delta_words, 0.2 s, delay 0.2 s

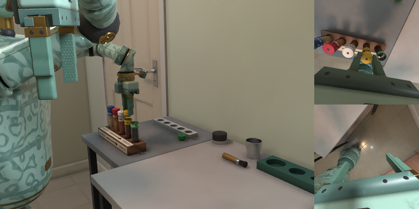R -136 69 422, 0 100 0, 4 0 -100, 110. L -123 316 1157, 0 100 -1, 53 -1 -85, 31. Base. Camera 1261, -1 25 97, 100 3 0

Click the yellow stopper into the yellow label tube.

R right 0 L left 1 down 26 tipaway 0 close 10 B500500500
